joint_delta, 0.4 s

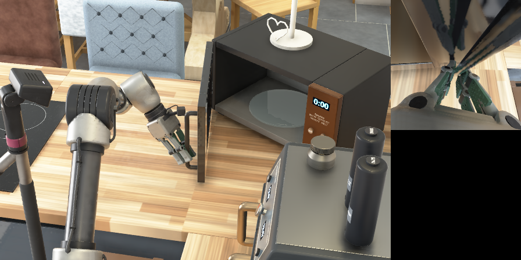R joints -97 40 86 -36 74 127, 387 542 91, 58 -15 -80, -24 -97 1, 13. Camera 721 -1000 1249, -16 81 -56, 98 19 0

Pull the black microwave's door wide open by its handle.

R448586322601673626487
